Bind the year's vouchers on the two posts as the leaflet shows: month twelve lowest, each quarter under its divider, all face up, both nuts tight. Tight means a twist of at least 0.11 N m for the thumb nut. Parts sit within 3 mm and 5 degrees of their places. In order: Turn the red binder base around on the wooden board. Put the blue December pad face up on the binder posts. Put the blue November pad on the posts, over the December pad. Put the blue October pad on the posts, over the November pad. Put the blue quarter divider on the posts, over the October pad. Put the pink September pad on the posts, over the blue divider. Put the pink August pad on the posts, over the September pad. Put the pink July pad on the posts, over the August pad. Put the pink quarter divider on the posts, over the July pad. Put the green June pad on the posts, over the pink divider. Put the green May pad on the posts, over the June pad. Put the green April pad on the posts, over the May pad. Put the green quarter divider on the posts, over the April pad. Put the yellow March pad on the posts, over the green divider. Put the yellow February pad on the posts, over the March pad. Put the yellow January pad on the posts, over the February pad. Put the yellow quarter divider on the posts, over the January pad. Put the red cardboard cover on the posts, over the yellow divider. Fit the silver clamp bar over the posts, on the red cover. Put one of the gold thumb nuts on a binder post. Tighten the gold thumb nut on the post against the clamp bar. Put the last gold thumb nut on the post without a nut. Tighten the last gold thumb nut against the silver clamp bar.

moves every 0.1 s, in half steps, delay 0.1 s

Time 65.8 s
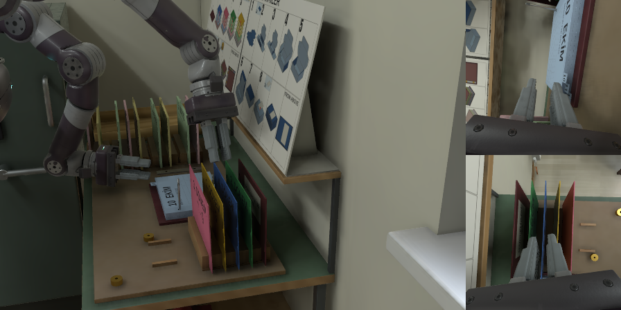C522 R495611510514591461406500466016e432519518 L444641577599511495489599503025e410572574

R506500497508524500500 L515426502479490513500
R501498499503512500500 L534424505465484521500
L548424508453478529500
L551426508446474535500
L546426507441472539500
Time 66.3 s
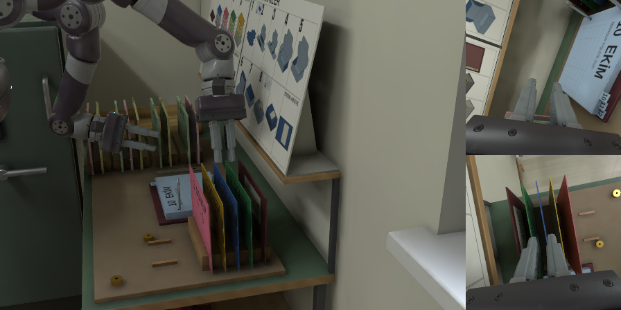C522 R496611510509593463403500477016e433522517 L455620578593537504467586461025e413536572

L541426504440472538500
L535426500441474539500
L530432500447476537500
L524440500455480530500
L516456499468486521500
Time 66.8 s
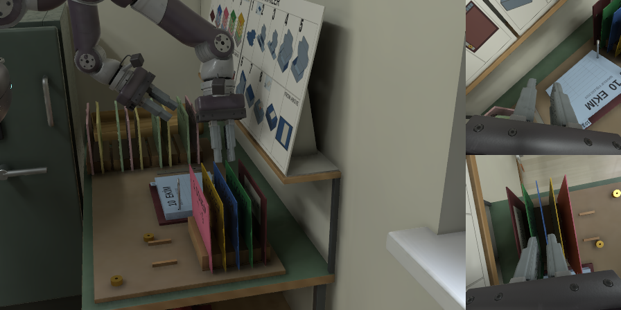C522 R496611510509593463403500477016e433521517 L463604578577563498460547421025e401501582

L511472501481492515500
L506486500491496508500
hold
L497498500
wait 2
R497506500
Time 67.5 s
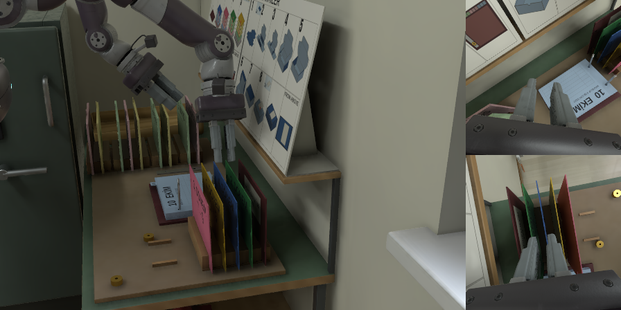C522 R496611510509593463403500477016e433521517 L465601578573568495460537416025e398496584

R497516497501498499500
R497526494500498497500
R499532493500500497500
R499534490
R501534489
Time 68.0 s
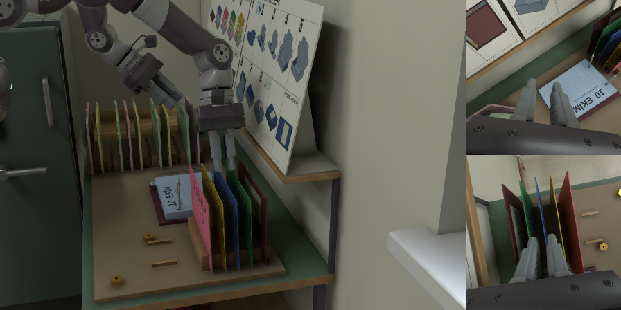C522 R496618508510593463403502477016e435526516 L465601578573568495460537416025e398496584

R501526489
R500518492
hold
R497500500
hold
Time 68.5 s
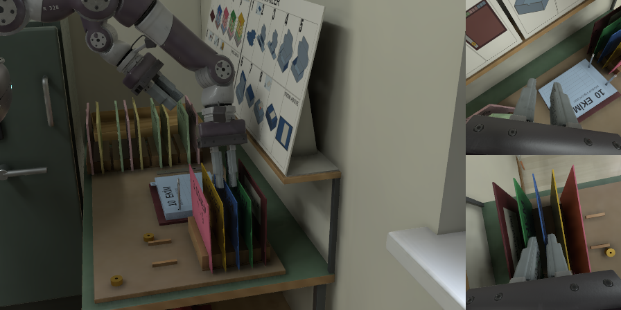C522 R497623506510593464403502477016e436529516 L465601578573568495460537416025e398496584

hold
hold
hold
R497498500500500500484
hold
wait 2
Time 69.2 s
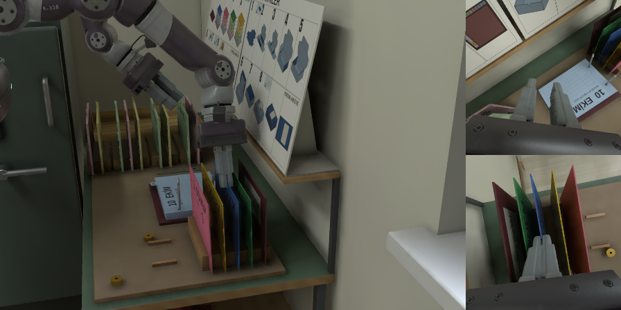C522 R497623506510593464403502477001e436529516 L465601578573568495460537416025e398496584

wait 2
R494498500
R487498498
R480498496
R473498494
R468498494
R468498494
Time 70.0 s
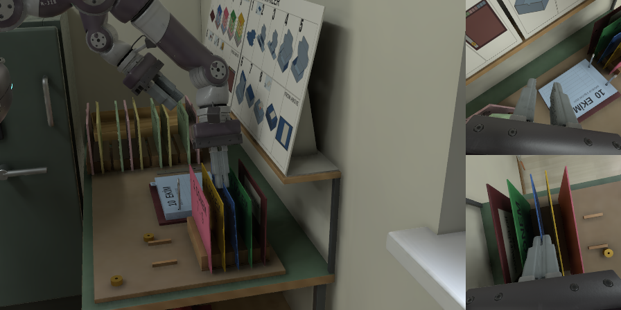C522 R493623505512593464403503477001e434524515 L465601578573568495460537416025e398496584

R473498494
R482498495
R489498497
hold
hold
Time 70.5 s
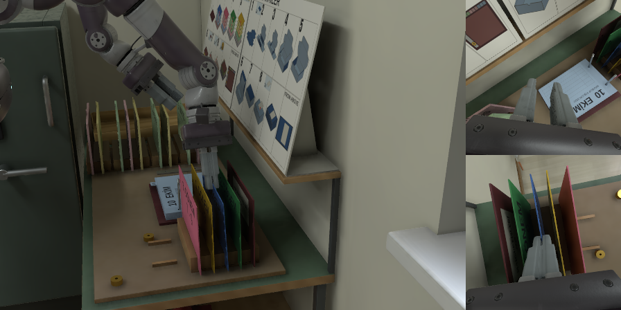C522 R489623504512593464403503476001e433522515 L465601578573568495460537416025e398496584

hold
hold
hold
hold
hold
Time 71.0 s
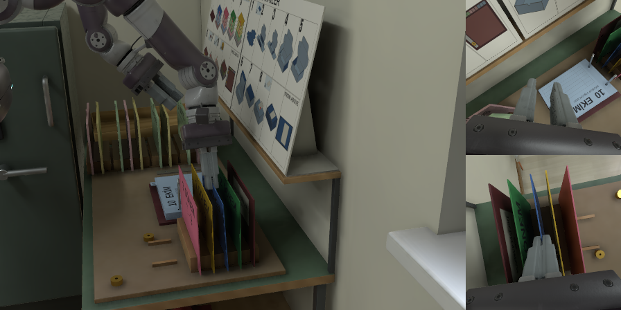C522 R489623504512593464403503476001e433522515 L465601578573568495460537416025e398496584

hold
R497498500
R500496500
R503488500
R506476503
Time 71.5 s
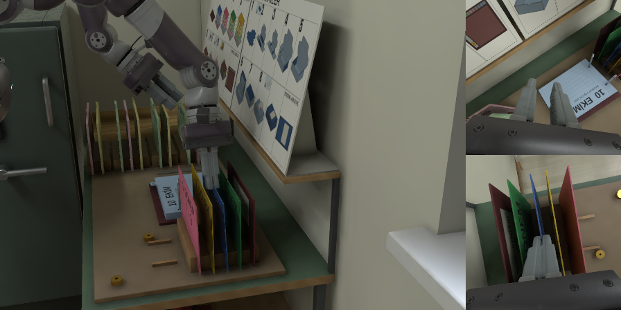C522 R490623504511593464403502476001e433523515 L465601578573568495460537416025e398496584

R504458507
R501440510500500500500
R495420518
R492404526
R488392535
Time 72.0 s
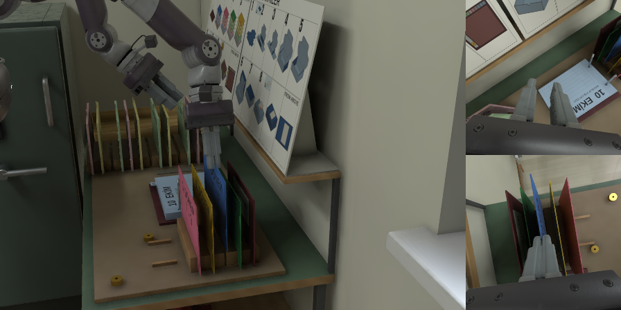C522 R490608508511593464403502476001e428512516 L465601578573568495460537416025e398496584

R484388539497498500500
R477394537490490498500
R466406531483482496500
R456424520472472493500
R452444506461462492500
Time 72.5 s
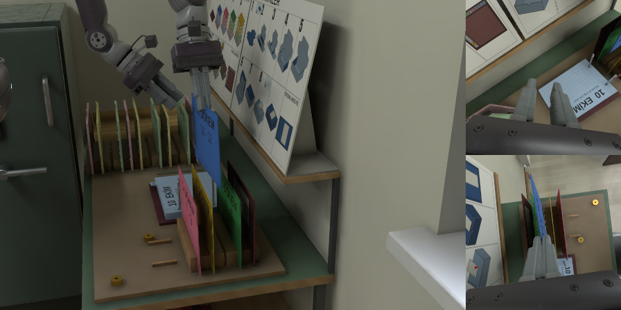C522 R482579517520587454407502463001e415496521 L465601578573568495460537416025e398496584

R451462490454454491500
R456474475451450488500
R465488461448450487500
R473500452448450487500
R483512451450450489500
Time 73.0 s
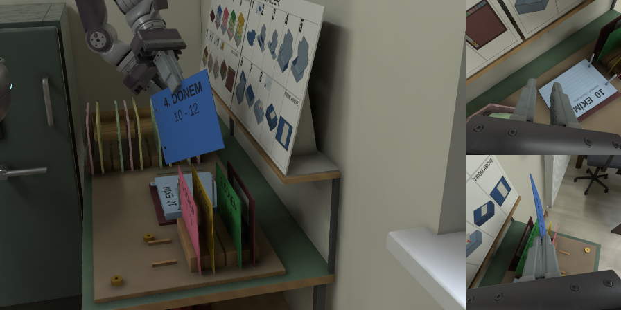C522 R473574510550560437429488431001e402489523 L465601578573568495460537416025e398496584

R488520454450450489500
R494526460450448489500
R496532469450448489500e550560501 Le499500501
R497536484451448488500
R497538497451448488500
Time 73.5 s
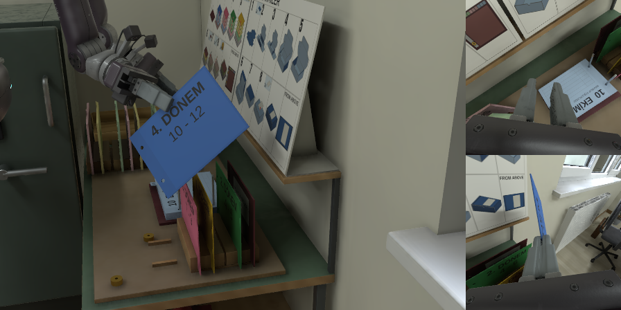C522 R471581499583524449463456418001e411502523 L465601578573568495460537416025e398496584

R495538510450448486500
R493538519450448486500
R490538531451448488500
R485540543451448488500e526588436 Le499500501
R482540554451448488500e503576435 Le500502500
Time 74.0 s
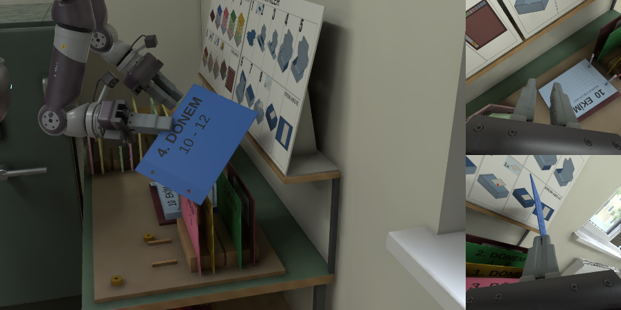C522 R470591505599498490492423437001e424528512 L465601578573568495460537416025e398496584

R480538564450448486500e490560439 Le501502499
R476538575450448486500e481546449 Le503500500
R473540586450446486500e475534463 Le503500500
R469544598451448488500e480526483 Le503502500
R465548604452450489500e491520505 Le503502500
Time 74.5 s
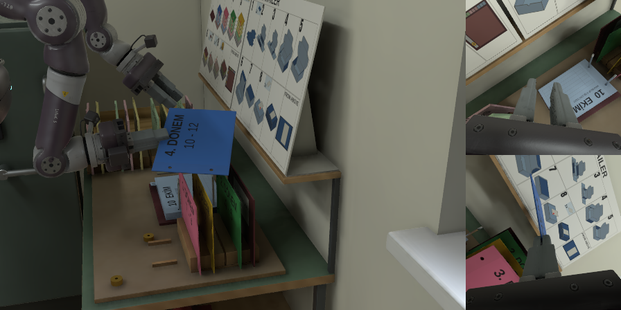C522 R464604527590493543501402483001e419540503 L465601578573568495460537416025e398496584

R465548604457454491500
R468546596462462491500
R472544582473474494500
R475542568483484496500
R482542554494494500500
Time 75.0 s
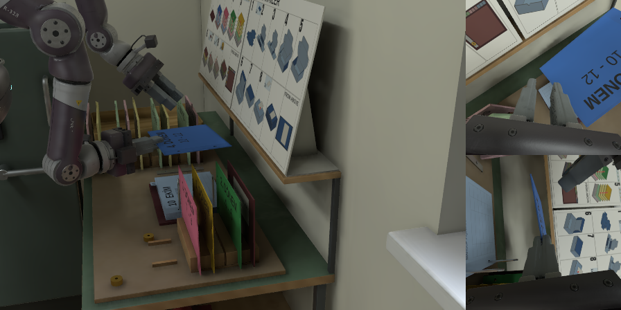C522 R457615550574503567495401510001e418546513 L465601578573568495460537416025e398496584

R487544542503502503500
R491544529510512505500
R495542515515518505500
R498530504514516504500
R499518499510512502500
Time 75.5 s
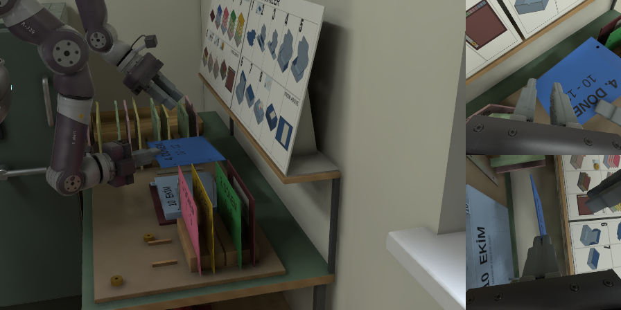C522 R455627559579501562498400503001e414559526 L465601578573568495460537416025e398496584

R499508499506508500500
R499502499
hold
R499498499500500500500
hold
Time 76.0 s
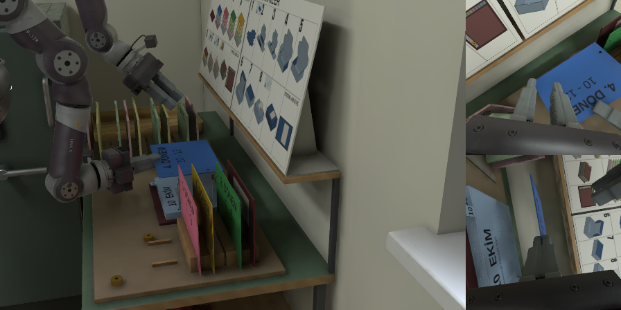C522 R455629558581499558499400499001e413562527 L465601578573568495460537416025e398496584

R499500501
R500502503
R503504503500498500500
R505506506
R507508507
R504506507500498500500
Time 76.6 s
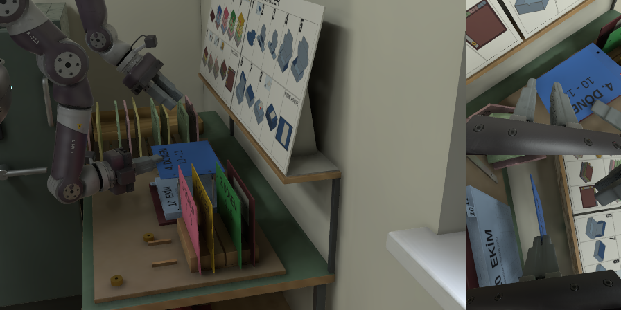C522 R457630559581499559499400499001e413563528 L465601578573568495460537416025e398496584

R501502504
hold
hold
R499500499
R499504499
R497506500
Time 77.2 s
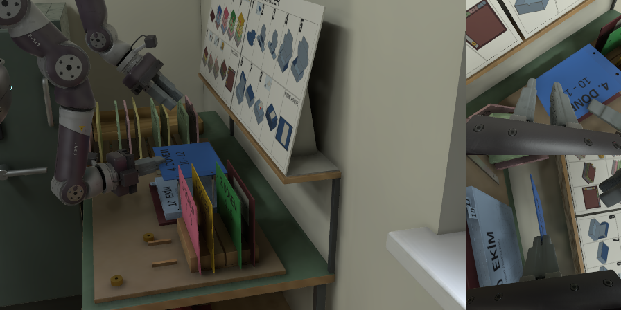C522 R457631560580499559499400499001e414564527 L465601578573568495460537416025e398496584

R497506500
R499504501
R500504500
hold
hold
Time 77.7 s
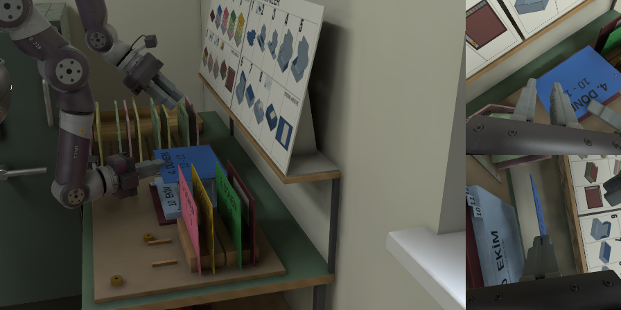C522 R457633560580499559499400499001e413566527 L465601578573568495460537416025e398496584

hold
R497502500
R497506500
R497512500501500501500
R497518500
R497526500500500506500
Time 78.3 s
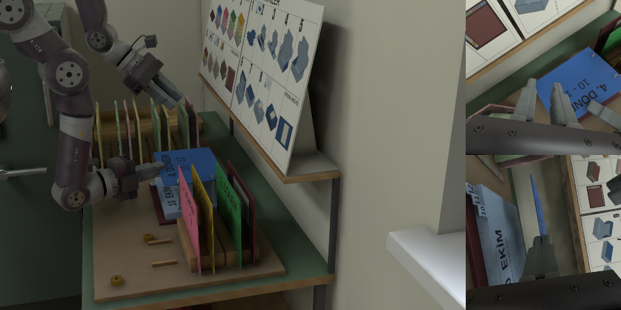C522 R457636560580499559500400498001e413569527 L465601578573568495460537416025e398496584

R500530500500500508500
R500532500501500510500
R499532499499500511500
R499526499500500508500
R499516501500500506500
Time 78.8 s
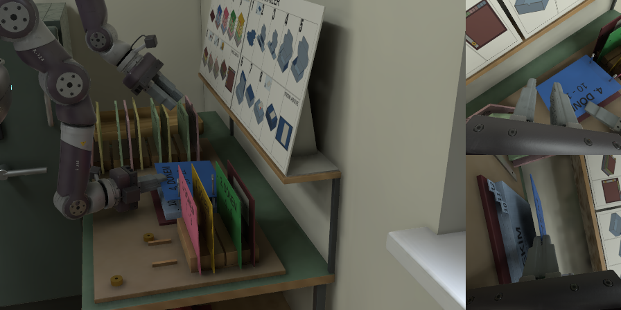C522 R457644560580506559508400498001e413573527 L465601578573568495460537416025e398496584

R497508500
hold
hold
hold
R500498500500500500516 L494498505497492500491
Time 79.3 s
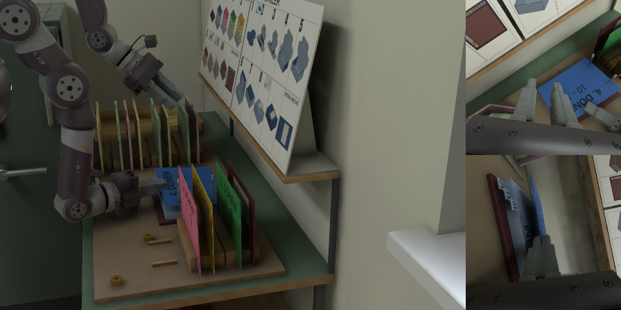C522 R457646560580507559510401498001e413574527 L465601578573568495460537416025e398496584

L488500514494482500500
R497498500 L479502527490466501500
R494498503 L470504541486452502500
R489498512 L462504550483438502500
R482498522 L456506556482428500500
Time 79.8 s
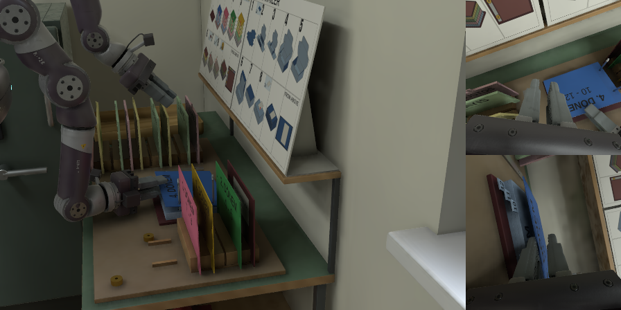C522 R456646562580507559510401498017e412574528 L458602588569570517500524403016e397495582

R474498531 L453506558480426502500
R470498538 L452506557480426502500
R471494534 L449506557480426502500
R473490524 L449508557480424502500
R477478513 L449508554480424505500
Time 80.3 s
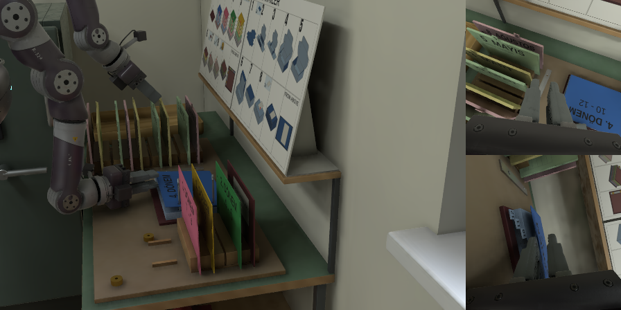C522 R450645570580507559510401498017e405573538 L446604603549576542558508419016e395494582

R483462502500502500500 L449510551480426505500
R496444490504506504500 L448512550480426502500
R514432477508514512500 L446514551480424502500
R538428458516526523500 L448516550479426503500
R556428439525538534500 L449518546479428503500
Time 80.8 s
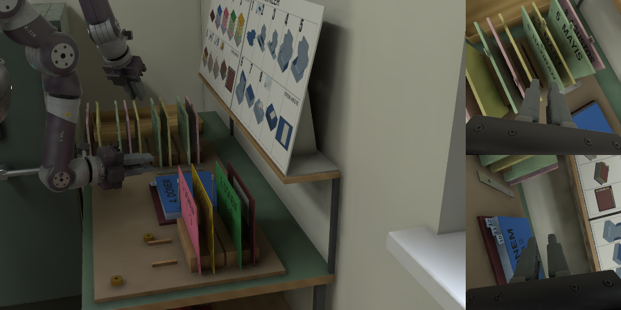C522 R451630565585513551520403491017e406555539 L433607617514587548597499474016e396494590

R562434423530548543500 L455520540481434503500
R560440411534554547500 L462520532486444502500
R553444406534556550500 L471514521490460501500
R546450405534556550500 L482506513493476501500
R540458404534556550500 L490502507497488500500
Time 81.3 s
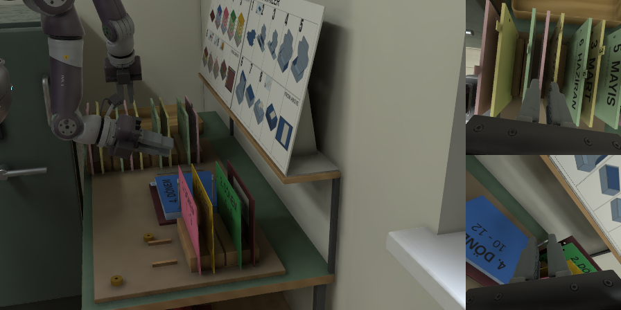C522 R466615542589542517544428447017e409522529 L424612625493593537598500520016e398496599

R539468406534556550500
R537478413532552547500
R532486425526544541500
R523492447518532529500
R514496468512520519500
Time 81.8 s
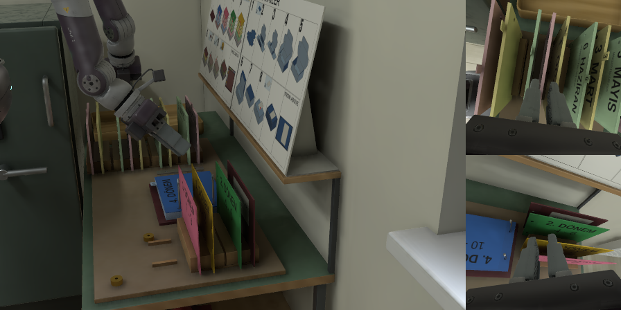C522 R476610522570572499537463415017e409505514 L424612625492593537598500521016e398496599

R505498485
R500498494
hold
hold
L499508501
L498516507
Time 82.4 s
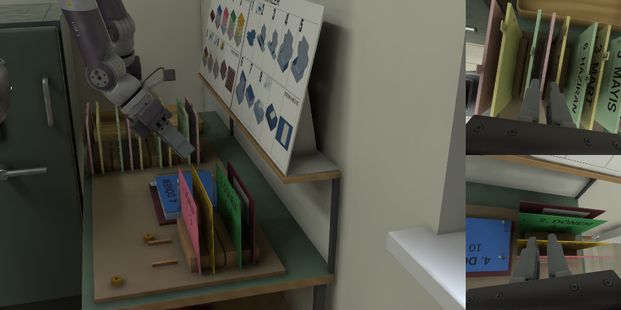C522 R477610520567574498535466412017e410504513 L424612625492593537598500521016e399497600

L497526511499500501500
L496532514
L495536515
L494534514
L497528511
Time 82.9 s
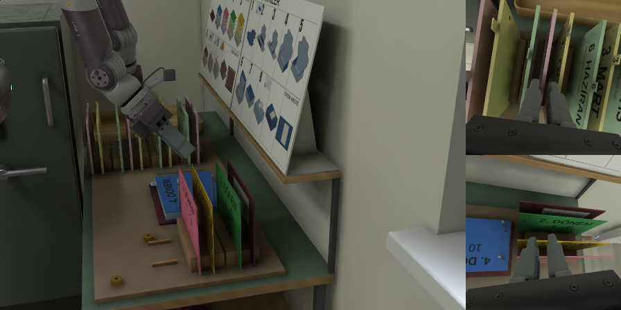C522 R477610520567574498535466412017e410504513 L423621629491593536598501521016e404504603

L497520508
hold
L497500500
hold
hold
